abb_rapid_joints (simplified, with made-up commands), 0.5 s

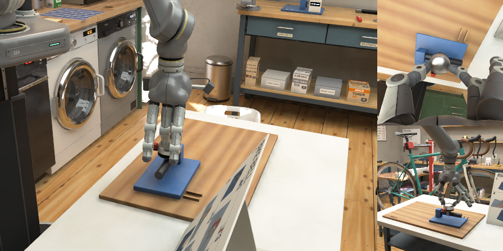R joints -28 45 -28 99 16 50 33, 622 67 987, 1 0 -100, 49 -87 0, 40, tips 0 -34 175, 30 117 164, 0 29 177, -30 117 164. Torso joints 890. Camera 1243 -713 1478, -53 74 -42, 80 60 4
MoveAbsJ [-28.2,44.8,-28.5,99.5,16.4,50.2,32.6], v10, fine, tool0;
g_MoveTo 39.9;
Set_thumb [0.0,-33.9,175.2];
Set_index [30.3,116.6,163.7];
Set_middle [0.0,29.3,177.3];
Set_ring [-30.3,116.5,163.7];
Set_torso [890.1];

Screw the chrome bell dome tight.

MoveAbsJ [-40.4,51.5,-45.6,99.7,31.3,58.0,83.7], v150, fine, tool0;
g_MoveTo 24.2;
Set_thumb [0.0,-30.4,174.5];
Set_index [30.3,116.5,163.8];
Set_middle [0.0,23.7,176.4];
Set_ring [-30.3,116.4,163.8];
Set_torso [889.2];
